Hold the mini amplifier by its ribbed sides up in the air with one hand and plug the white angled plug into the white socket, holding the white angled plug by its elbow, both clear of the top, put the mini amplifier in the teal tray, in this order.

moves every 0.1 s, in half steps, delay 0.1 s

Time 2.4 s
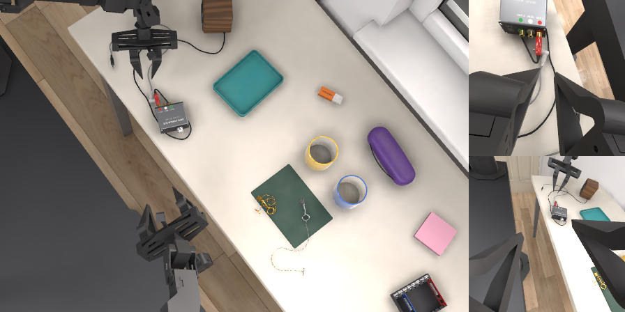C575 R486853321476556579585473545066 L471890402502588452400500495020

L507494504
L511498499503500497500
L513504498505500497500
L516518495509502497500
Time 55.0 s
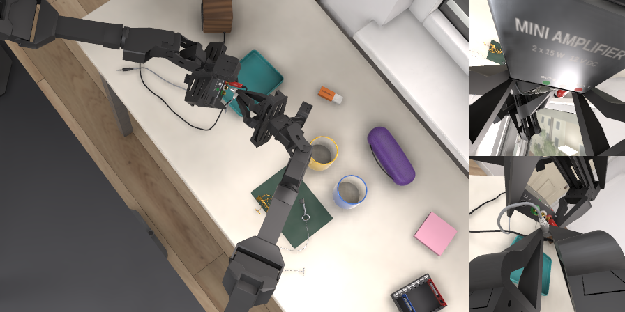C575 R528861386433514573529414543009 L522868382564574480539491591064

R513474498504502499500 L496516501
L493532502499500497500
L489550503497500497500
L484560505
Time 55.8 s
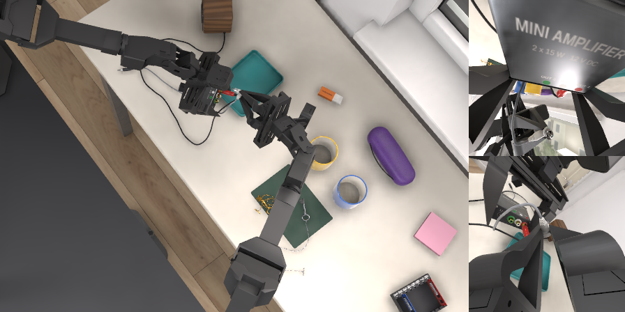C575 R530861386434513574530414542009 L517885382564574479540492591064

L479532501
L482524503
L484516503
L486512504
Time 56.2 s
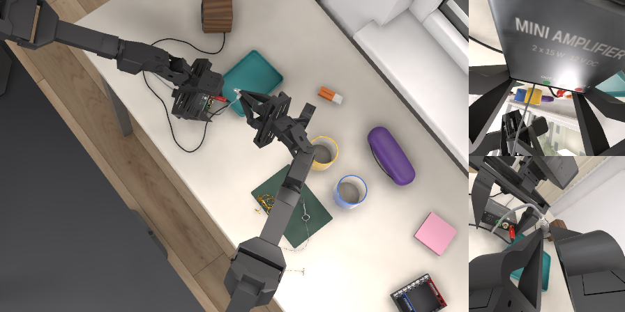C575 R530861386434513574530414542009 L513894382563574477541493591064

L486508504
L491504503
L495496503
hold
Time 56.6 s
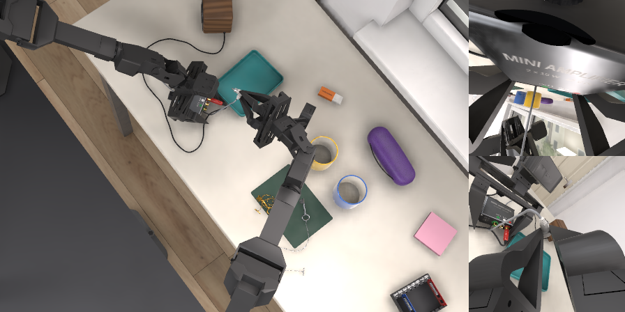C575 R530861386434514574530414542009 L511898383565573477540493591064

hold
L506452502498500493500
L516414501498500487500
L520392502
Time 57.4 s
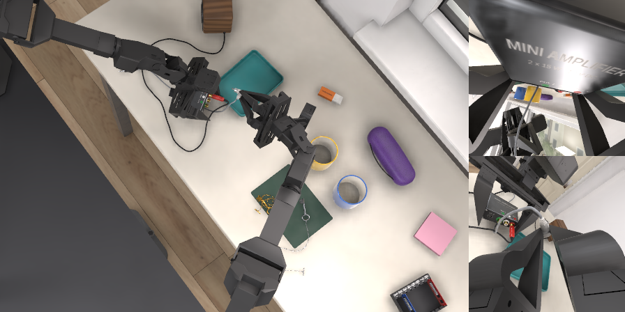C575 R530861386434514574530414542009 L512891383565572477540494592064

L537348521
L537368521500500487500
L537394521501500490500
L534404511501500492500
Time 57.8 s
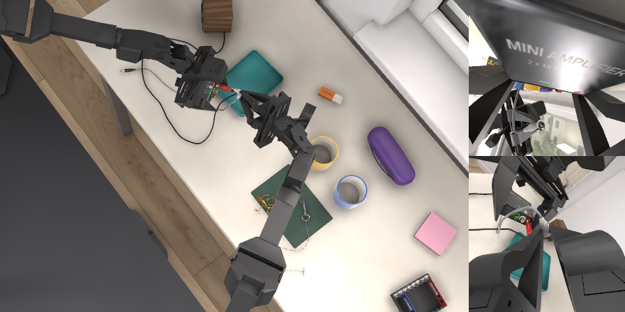C575 R530861386434514574530414542009 L517881386566572477540493591064

L530410499
L527422490
L522436484
L519448481
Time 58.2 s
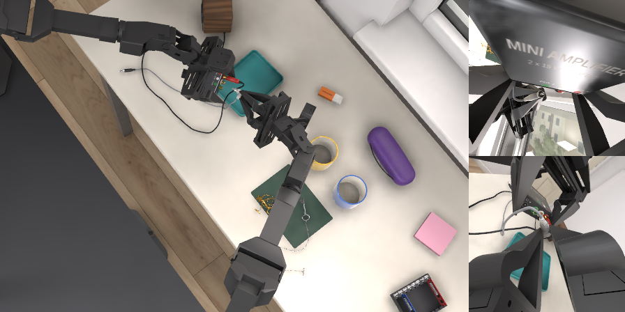C575 R530861386434514574530414542009 L520871386567571477540492591064

L514456482
L511462485
L508466488
L508470490
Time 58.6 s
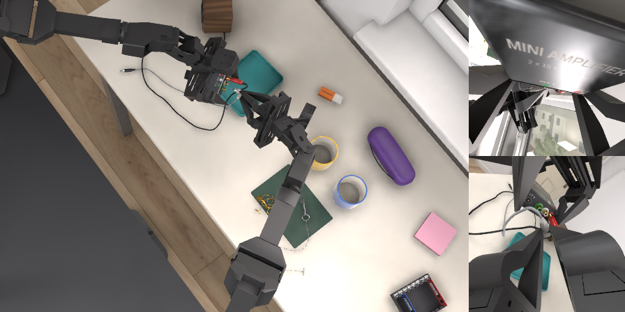C575 R530861386434514574530414542009 L522868384567571477540492591064

hold
hold
hold
R497472501504498495500
R491470503503496491500
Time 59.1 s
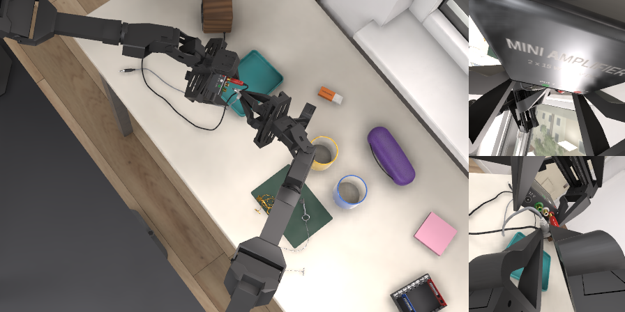C575 R530861386434514574530414542009 L522867384567571477540492591064

R487466506503494484500
R485464508502494482500
R487464506502494482500
R490466505501496484500
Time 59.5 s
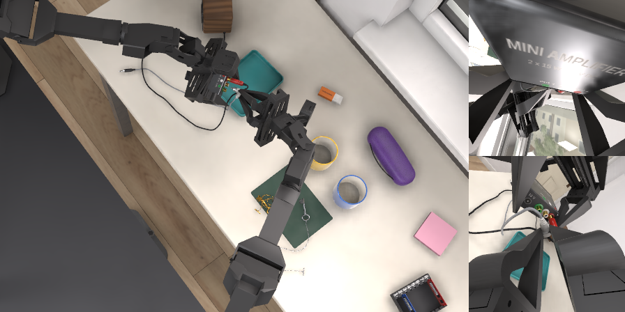C575 R529861386433518572524414544009 L522867384567571477540492591064

hold
hold
hold
hold
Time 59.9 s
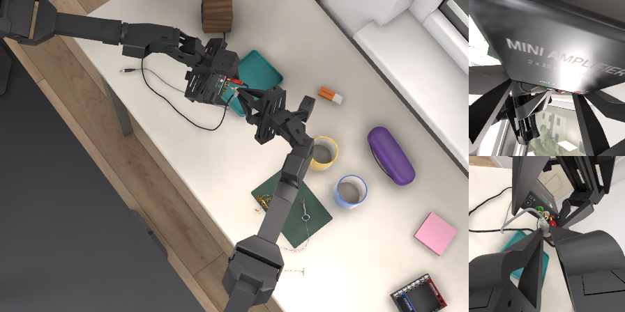C575 R528861387433524570518413547009 L522867384567571477540492591064

L504476495
L504476493
L503476492
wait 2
L504476495
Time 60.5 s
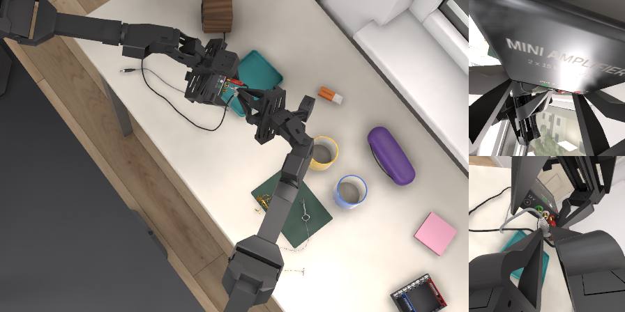C575 R528861387433524570518413547009 L522867383567571477540492591064

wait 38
L504474495
R496468501505500497500
hold
R493468502505498497500 L504474495500502494500
R491468501
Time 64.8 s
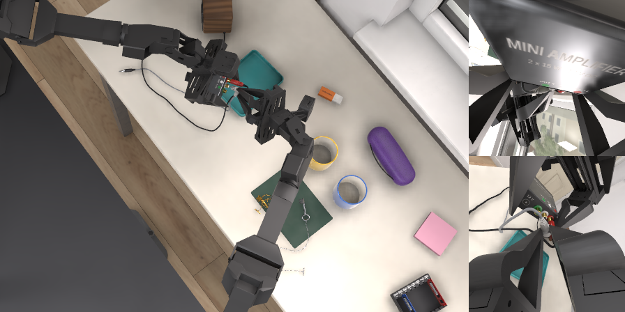C575 R528861387433524570517413547009 L522868383567571477540492591064

R489468503 L503474492
R487468500
R489468501
hold
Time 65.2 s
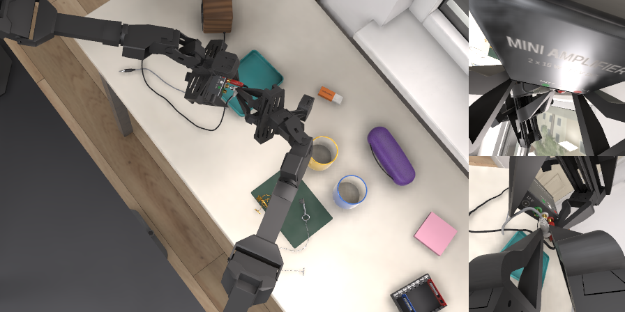C575 R527861387432525570517413547009 L522868383566571477540492591064

hold
hold
R487464502506498496500 L503460497497500491500
R475460505506498494500 L503446497497500489500
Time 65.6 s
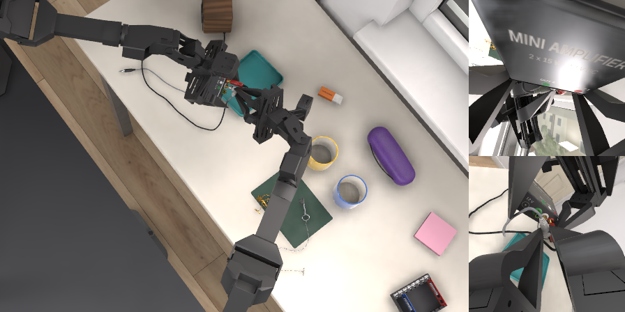C575 R527861387432525569517413547009 L522868383566571477541492591064

R467462506505496491500 L504442495
R462462506505496491500 L504438493498500487500
R463470505505494491500
R465476503504494495500 L505436491496500486500
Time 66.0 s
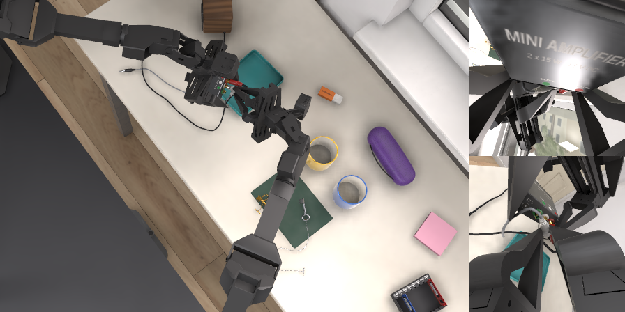C575 R526862387433526569516414548009 L522868383566571477541491591064

R478474503504496495500 L504440495
R489470501506498496500 L504444499497500489490
L504446499
R491468501
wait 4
R481470500 L504442499
R472470501505496497500 L505440497496500486500
R466470501505494497500 L506440496
R461470502505492497500 L506438494
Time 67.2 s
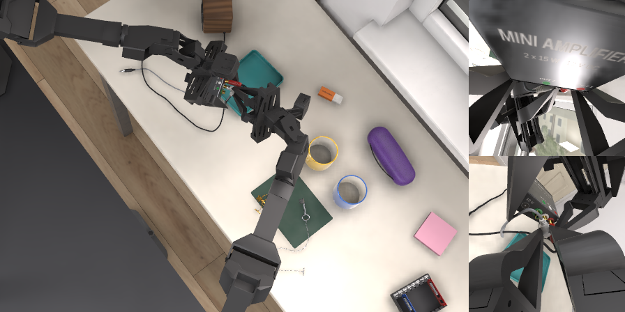C575 R525862388433527569515414548009 L522868382566571477541492591063

R460470501
hold
hold
R455470502 L506436494
R453470503505490497500
R451470503
hold
hold
R448470504 L507434492
R446470503
L507434492497500484500
hold
hold
R442470504505488497500
R440470503 L507432492
R437470505
hold
R437470505504488499500
hold
hold
R434470503
R431472505504486499500 L508432490
hold
R429472504
hold
hold
R427472505 L508430490
R422472506
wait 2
R430466507532484492500 L508432490
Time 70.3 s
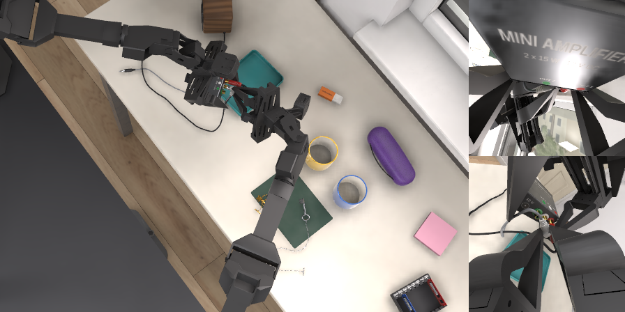C575 R525862387433528569514414549009 L522868382566571477541492591063

R439464507561484482500 L506436489
R442476508581484478500
R445486507576486481500
R439478507534488492500
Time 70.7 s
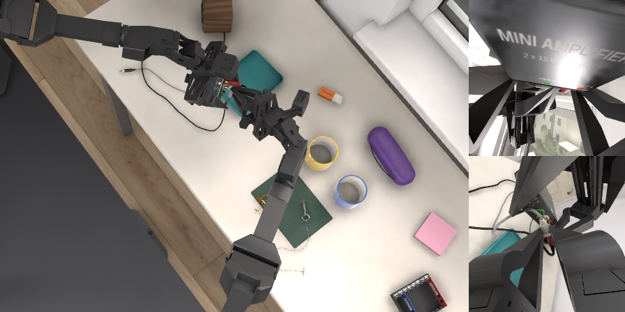C575 R525861388433515573503403523009 L522868382567571477541492591063

R431468505485488508500
R425480505443488519500
R423494504426488520500
R425494505444488511500
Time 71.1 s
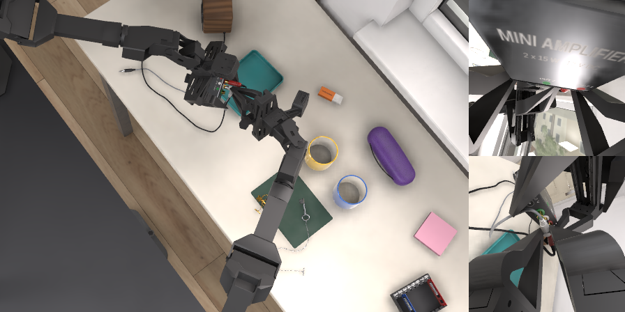C575 R525862388432518571509406532009 L522868382566571477541492591063

hold
hold
hold
R433476505530486493500 L506436489
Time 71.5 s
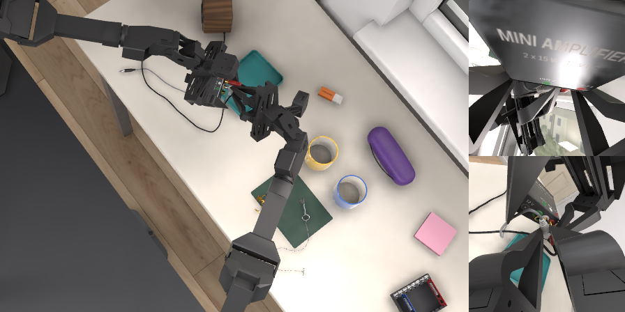C575 R524862388432529567512414549009 L522868382567571477540492591063

R435466506559486486500
R439474507578486481500
R441482506573488484500 L508434488
R433472505532488494500
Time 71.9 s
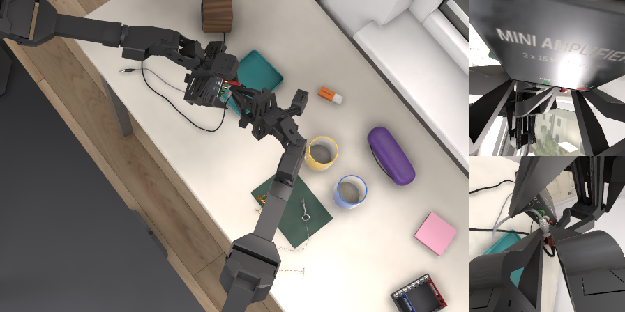C575 R525862388433516572504403524009 L522869382566571477540492591063

R425464505485488508500
R418478505443488519500
R418490505433488518500
R425478505473488504500
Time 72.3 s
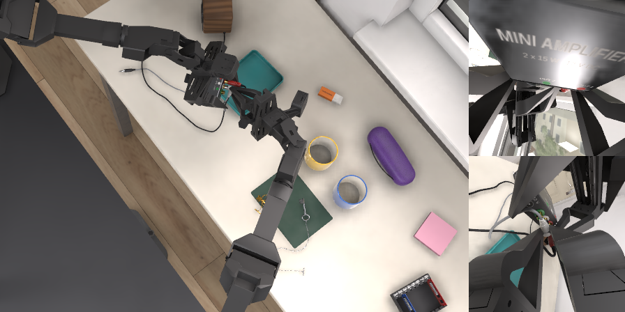C575 R524862388432518571510406534009 L522869382566571477540492591063

R432464503527488490500
R436472504566486480500
R437482507574486480500
R433472505535488490500
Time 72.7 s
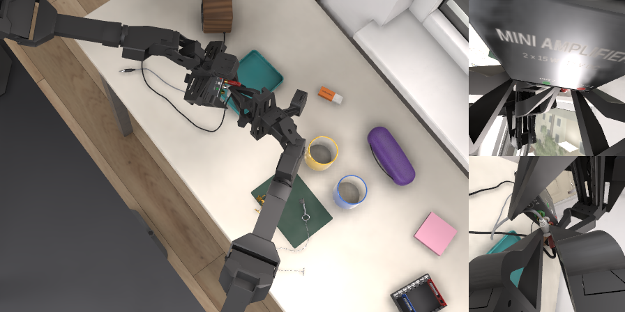C575 R524862389433515573505403525009 L522869382566571477540492591063

R427464503485488506500
R421478503443488519500
R419488503431486517500
R425478503467488504500
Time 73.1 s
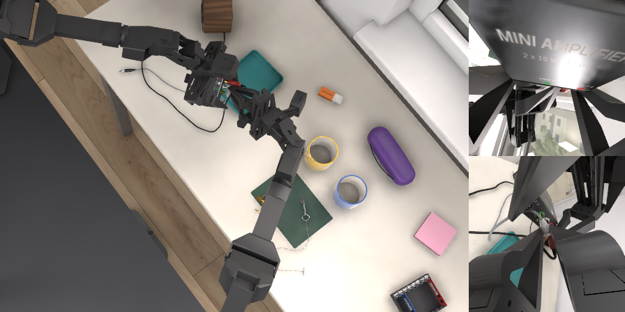C575 R524863389432518571510406533009 L522869382566571477540492591063

R436464502511488493500
R453464503530490491500 L508438490
R472466501526494492500 L504442493498502487500
R497466497514500496500 L503448497497502489500
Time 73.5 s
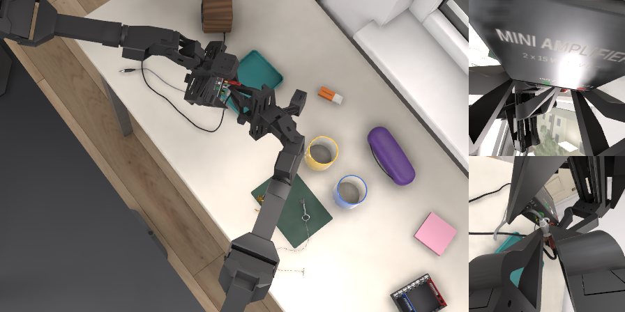C575 R524863389433521571509407536009 L522869382566571477540492591063

R519464494509504497500 L501452498499500491500
R523464493508506496500 L500454500
hold
R514464496506504496500 L502452501499500491500
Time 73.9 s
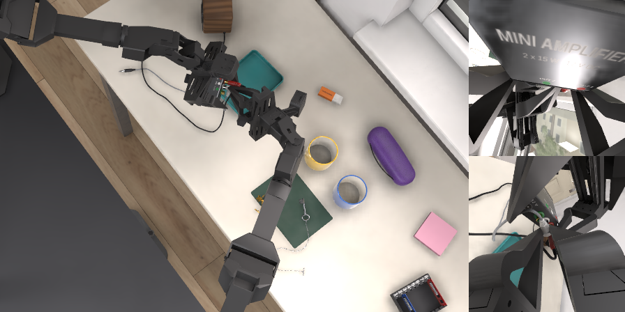C575 R523863389433519571509407534009 L522869382566571477541492591063

R505464497506502496500 L504448499
R503464499
L504446499
L504446499497500489500
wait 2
R503462497508500496510
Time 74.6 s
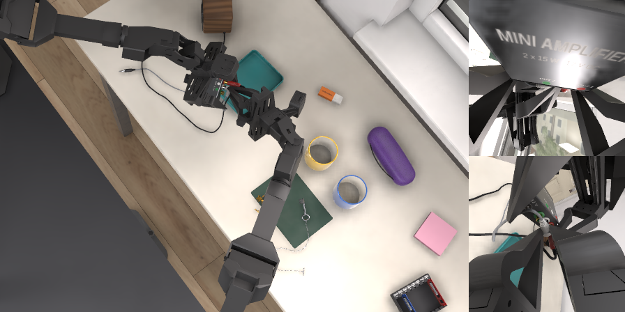C575 R523863389433520571509407535009 L521869382566572477541492591063

R505458497508500496507
R507452492509500497500
R509444484 L504448499
R518436470
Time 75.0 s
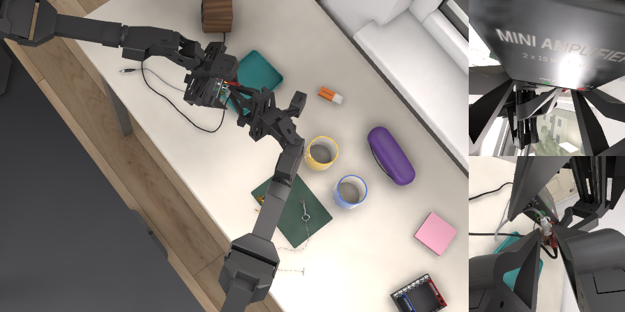C575 R524864389433520571509407535016 L522869382566571476541492591063

R527422456
R537412445512502496500
R543404434 L506452506
R531392418 L508466507500496494500
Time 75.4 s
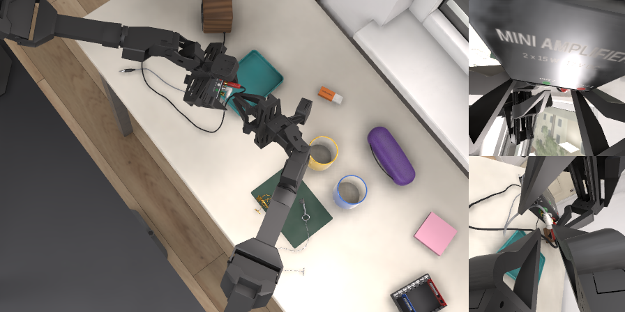C575 R528862383433520572510407535016 L522869382566571476541492591063

R518388401 L512482508501494498500
R505388388512502496500 L520490517500484500500
R496392383 L528500524501476503500
R490400389512502496500 L536504537501464503500
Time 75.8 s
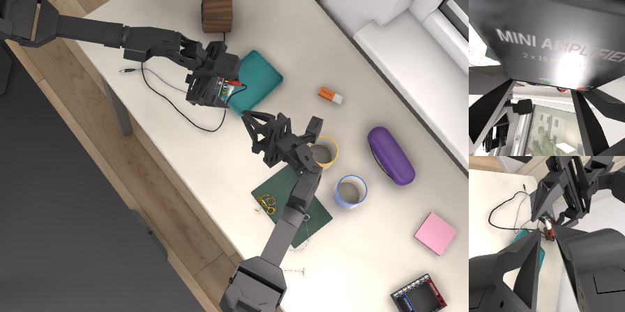C575 R531854369434520572510407534016 L523870383566572480537493593063

R490410402 L544504546503454503500
R491422425 L548504552503450499500
R493436449510500495500 L550502554504448495500
L548500554506446489500
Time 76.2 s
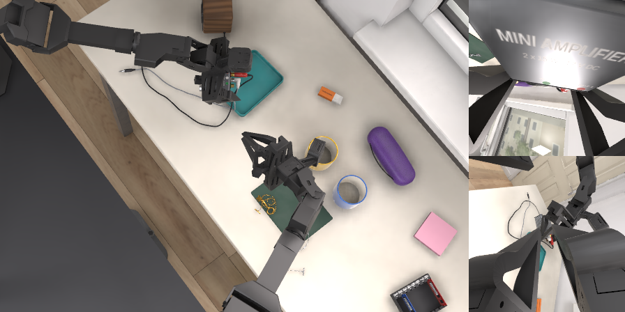C575 R530848356434519573510406533016 L528875391566575496513494599063

R494452481 L546498553505446485500
L543498550504448482500
L542500545504452480500
L540502538504460480500
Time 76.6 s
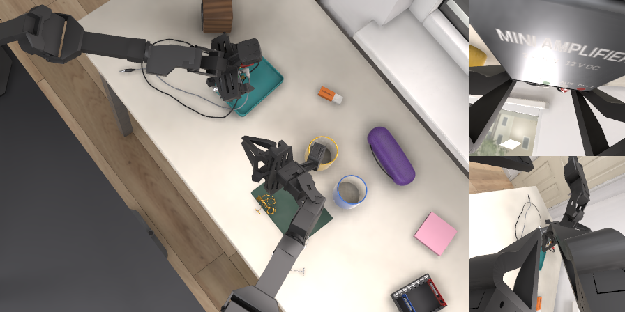C575 R530847355434519573510406533016 L535879400567572518482492598063

L539504530504468480500
L534504518503478484500
L530502510
L523496501
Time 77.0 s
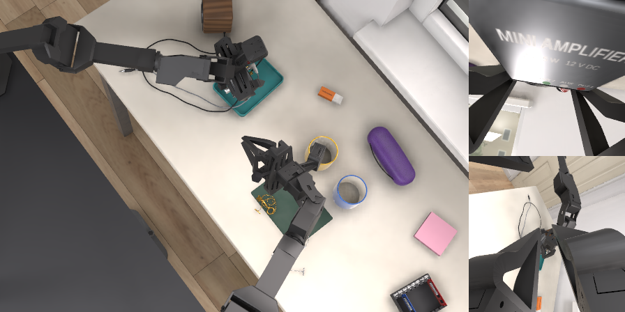C575 R530847354434519573510406533016 L540884405567567531465493593063

L518488497
L512480496
hold
hold
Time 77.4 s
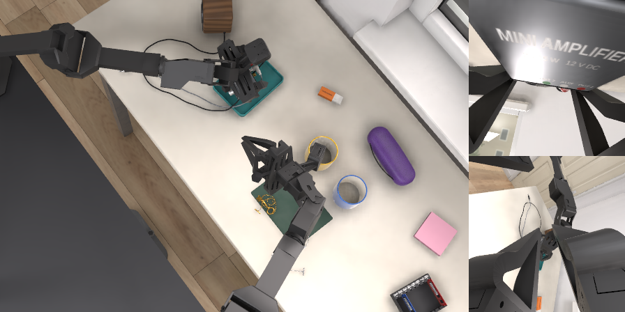C575 R530847354434519573510406533016 L541887405567567532463493593063

L508470496
hold
hold
L507476492500502494500
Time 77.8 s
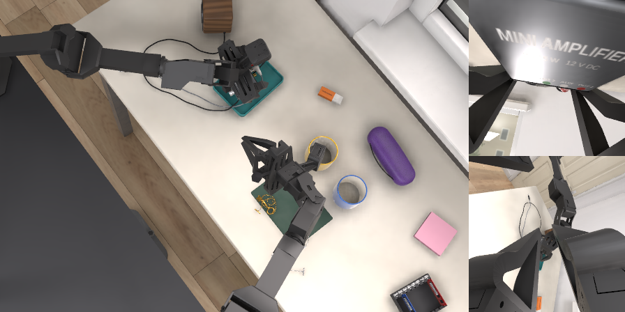C575 R530847354434519573510406533016 L542887405567567532463492593063

L506482489500504494500
L506500489499506496500
L505516491
L504516495
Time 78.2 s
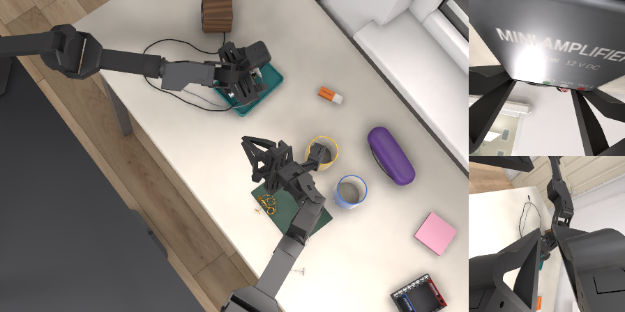C575 R530847354434519573510406533016 L542889404567567531465492593063

L503512497
L503510497501500496500
L503508497
L502510494
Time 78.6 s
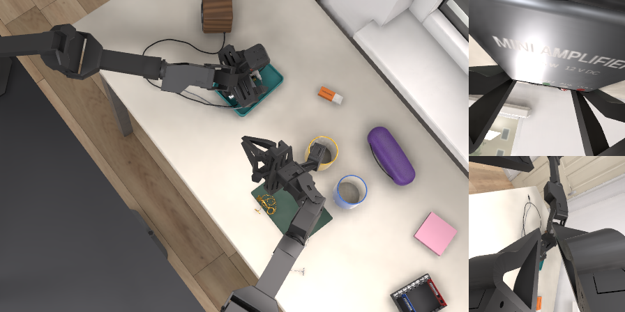C575 R530847354434519573510406533016 L542893404568566531464494593063

L504512495
hold
hold
hold
